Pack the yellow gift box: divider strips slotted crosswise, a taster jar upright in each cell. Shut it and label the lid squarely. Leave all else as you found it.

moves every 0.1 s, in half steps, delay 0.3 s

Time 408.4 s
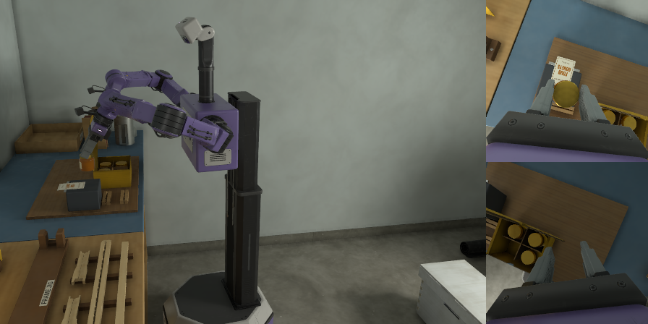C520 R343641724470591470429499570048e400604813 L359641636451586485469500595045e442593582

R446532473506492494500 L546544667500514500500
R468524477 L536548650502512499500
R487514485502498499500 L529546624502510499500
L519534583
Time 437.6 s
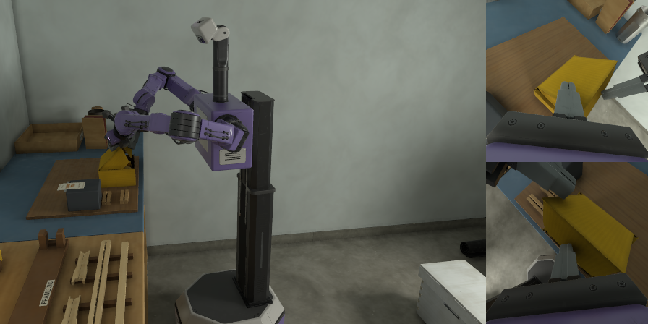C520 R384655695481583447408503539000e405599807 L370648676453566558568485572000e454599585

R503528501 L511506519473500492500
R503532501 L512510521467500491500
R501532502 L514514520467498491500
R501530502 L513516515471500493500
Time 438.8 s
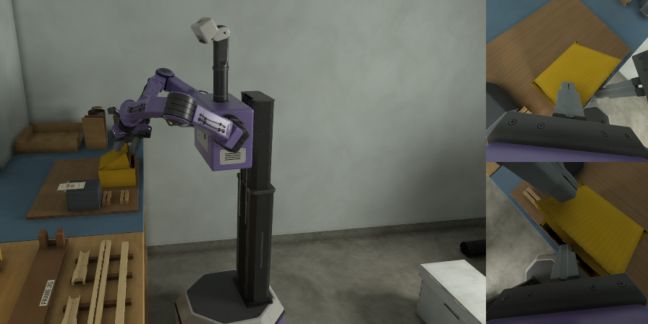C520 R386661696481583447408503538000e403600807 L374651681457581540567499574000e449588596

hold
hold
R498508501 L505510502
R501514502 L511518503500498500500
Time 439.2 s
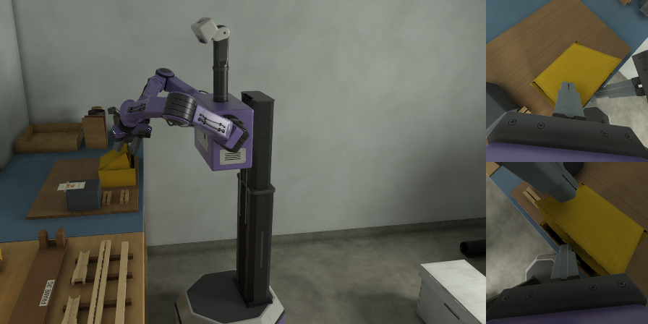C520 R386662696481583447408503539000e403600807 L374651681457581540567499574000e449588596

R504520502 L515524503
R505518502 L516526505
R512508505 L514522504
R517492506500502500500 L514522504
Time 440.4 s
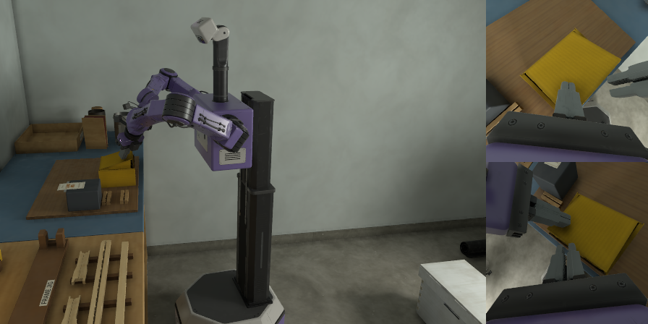C520 R386650695480578441417519553010e407601811 L378660682456581539567500575000e449588595

R380484451450544464500 L505526502
R375498446448544465505 L504524500
R375508442446542469500 L503520501
R383514440445540471504 L502516499
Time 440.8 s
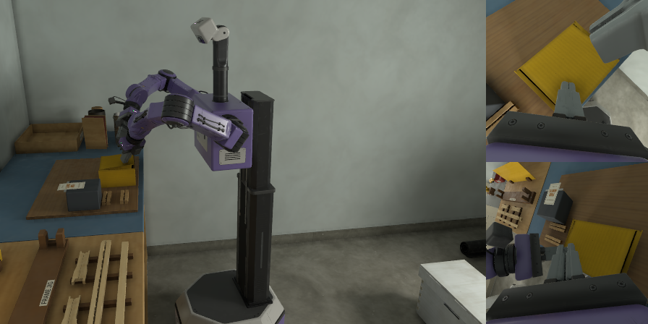C520 R375643690479569431436543563006e405602810 L380664682456581539567500575000e448589596

R406514439445534476500
R437510437445526480506 L503504501
R478506429447514484500 L508490509
R511504422448500486503 L515476522
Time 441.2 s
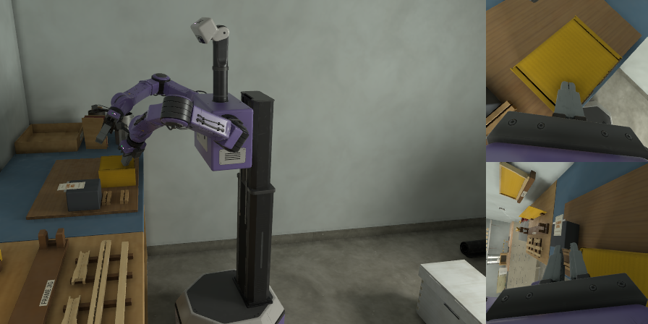C520 R354643680472550418463573558015e399606805 L380667682456581539567500575000e447590596

R522506414449486483500 L527458544
R520510409450474480500 L541448564
R505518403453464474500 L547438575
R490526400457456469500 L547436575
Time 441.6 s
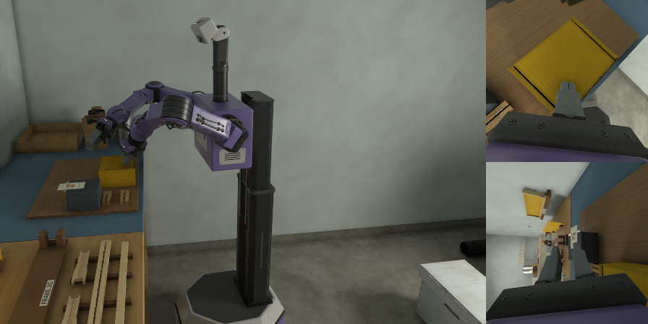C520 R350644669469529409475589537024e393615799 L381665684457581539567499575000e447589596

R480532403467448466500 L542448561
R480536412477444467500 L532464549
R493534431489446472500 L519480530
R504532450497452479500
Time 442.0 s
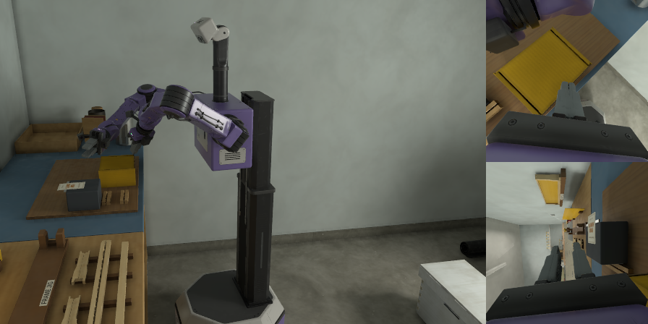C520 R349647654489508401485598510024e387617786 L388656695457581539566500575000e447584601

R508520470501468486500
R507512484
R503504494
R502502499500498500500
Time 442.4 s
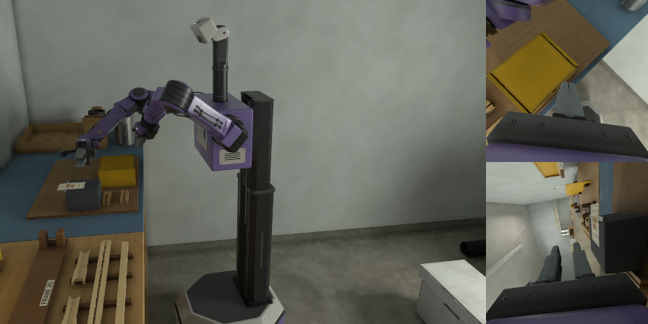C520 R348652644517500401498600500024e382617763 L391653699457581539566500575000e446580605

hold
hold
B501500500
B510500500
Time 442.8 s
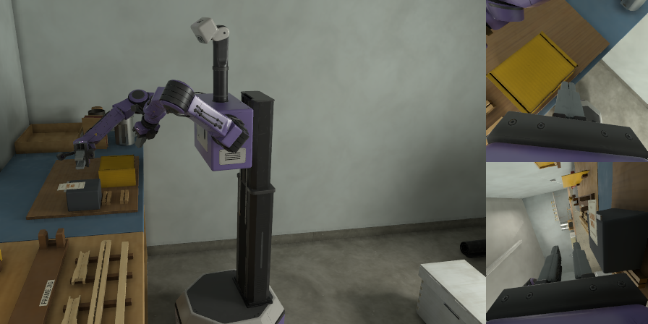C520 R348653643522500402500600500024e382619758 L391653700457581539567500575000e446580605

B524500500
B536500500
B539500500
B531500500
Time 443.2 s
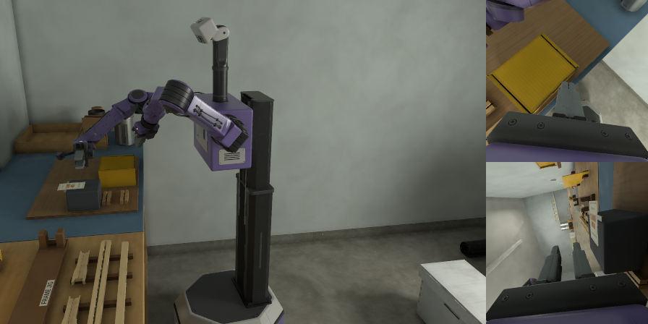C520 R347652642522500402500600500024e381619757 L390652699456581539567500575000e445580605

B515500500
hold
hold
hold
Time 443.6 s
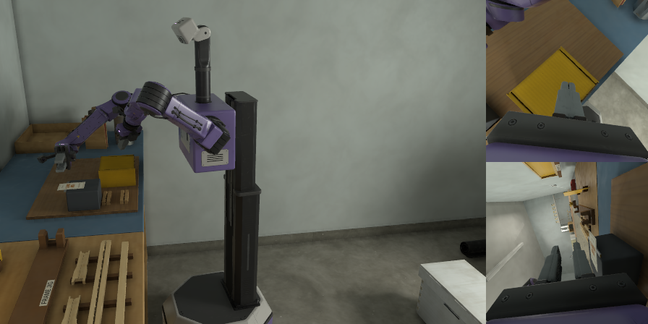C520 R330654637522500402501600501024e367619753 L373654694457581539567499575000e431580600

hold
hold
hold
hold
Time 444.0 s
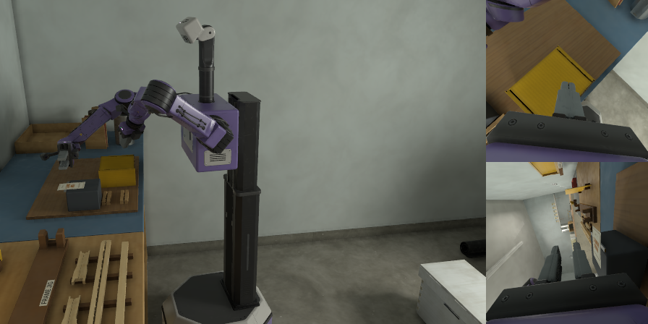C520 R334652638522500402500600500024e366619753 L377652695456581539567500575000e431580600

hold
hold
hold
hold
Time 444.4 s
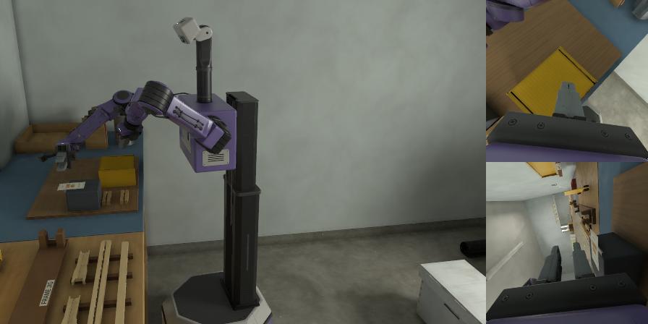C520 R333653638522500402500600500024e366619753 L376653695457581539567500575000e430580600

hold
hold
R502520499
R500542496
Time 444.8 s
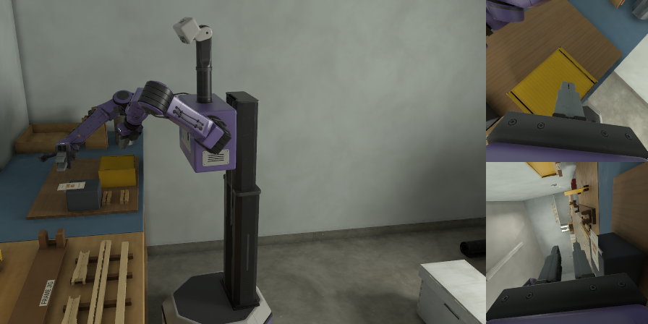C520 R332653638522500402500600500024e366619753 L375653695457581539567499575000e430580600

R501560493
R502564492
R505564488
R506558483500502500500
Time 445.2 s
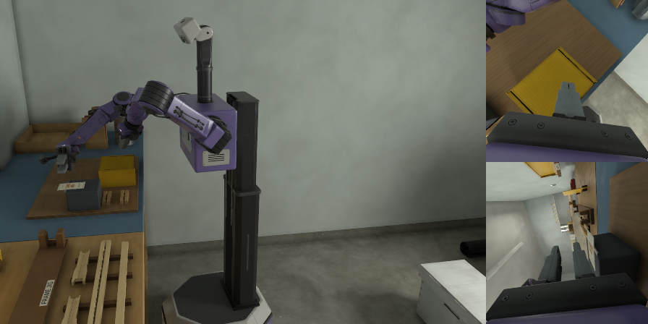C520 R332656637522500402500600500024e366620752 L376653695457581539567500575000e430580600

R508544473
R508526466
R510514460
R509504458
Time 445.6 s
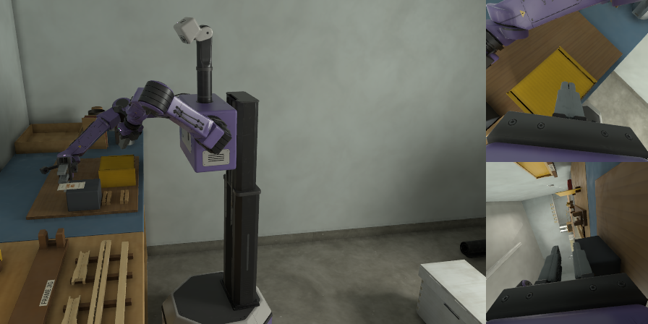C520 R333666635522500402500600500024e366627749 L376653695457581539567500575000e430580600

R507502468
R505500481500500500476
hold
hold
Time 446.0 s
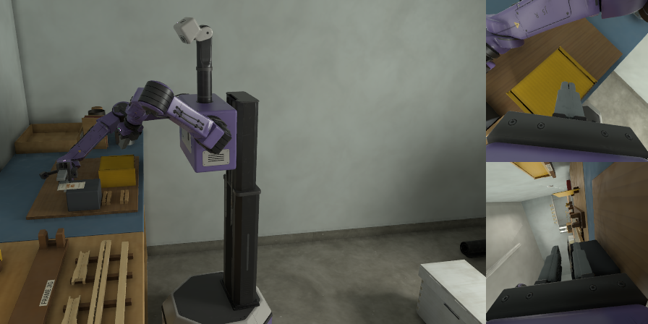C520 R334668629522500402500600500024e367630744 L376653695457581539567500575000e430580600

hold
hold
hold
R500480500
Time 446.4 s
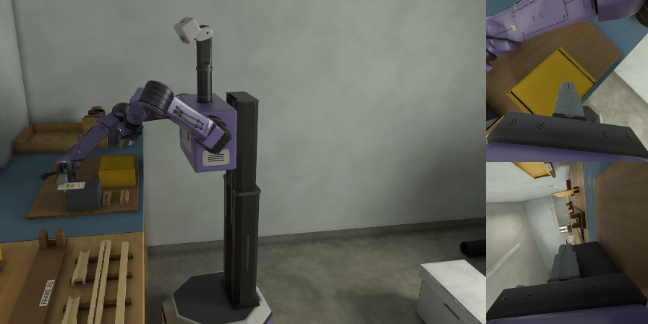C520 R335668628522500402500600500000e368631742 L375653695457581539567500575000e430580600

R501462502
R509452516
R518458536499500503500
R535466574
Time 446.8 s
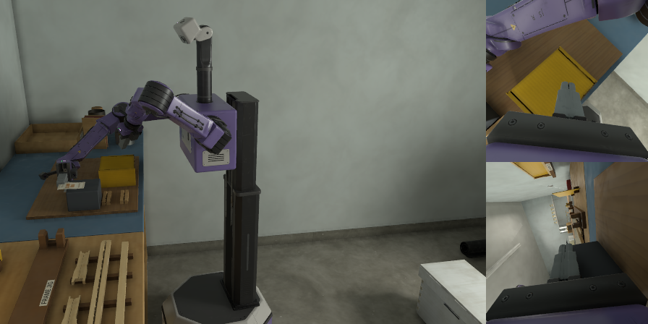C520 R335667628522500402500600500000e368630742 L375653695457581539567500575000e430580600

R548472609
R555476639499496503500
R554478656498494505500
R541482665497492506500
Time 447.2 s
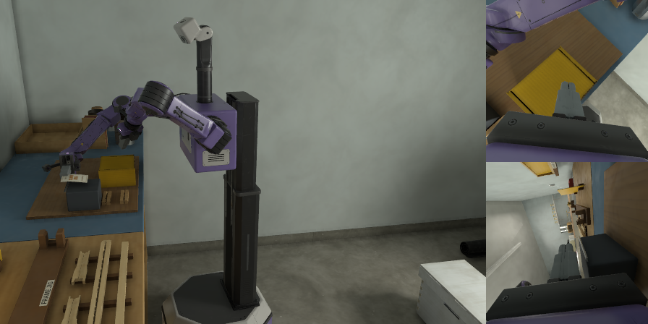C520 R338661634521500402499600500000e366624749 L375653695457581539567499575000e430580600

R525488670496490509500
R510492671495488512500
R500494667496488514500
R505496647496490514500
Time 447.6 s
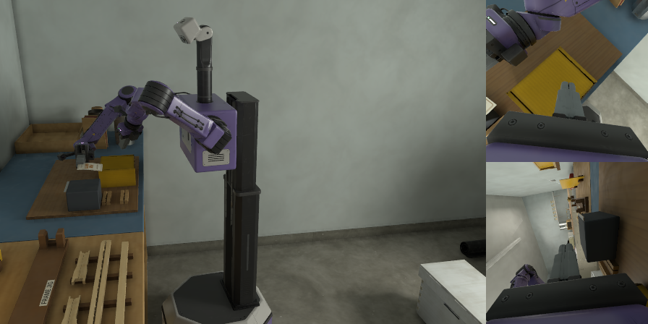C520 R344658654522500403497600500000e368617772 L376653695457581539567500575000e430580600

R517494619496494514500
R546492589496498514500
R569492565494504515500
R583496541496508514500
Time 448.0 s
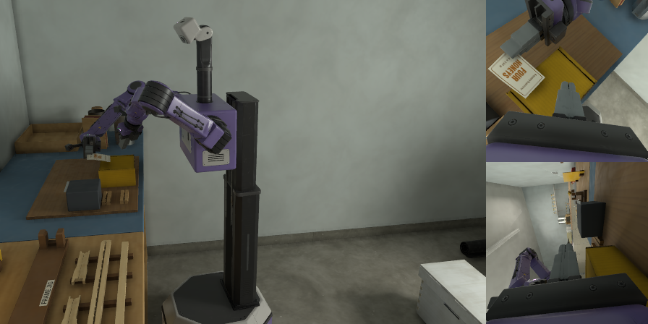C520 R346657682527500404490599497000e375614790 L375653695457581539567500575000e430580600

R583500522497508511500
R560502509498506508500
R536502503
hold
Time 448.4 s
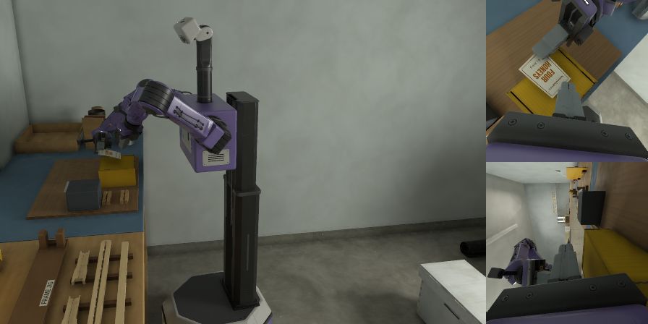C520 R355656692525500403482598495000e384614802 L376653695457581539567499575000e430580600

hold
hold
hold
R501514502499502498500 L503526501
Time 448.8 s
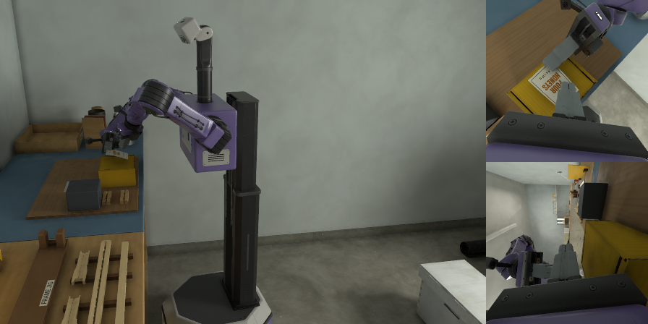C520 R361656693523500403479598495000e388615808 L375653695457581539567500575000e430580600

R500528500497502499500 L503554501
R500536500 L503574501
R500536500497502499500 L502576499
R500524500 L502564499
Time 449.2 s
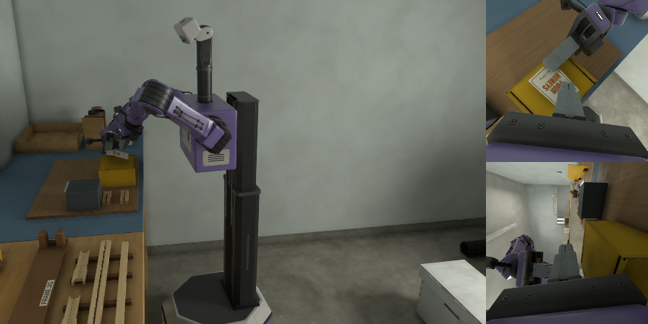C520 R361657693523500403479598495000e388615808 L376653695457581539567500575000e430581600

R502514499500502500512 L502548499
R502504499 L502530499
hold
R500498500
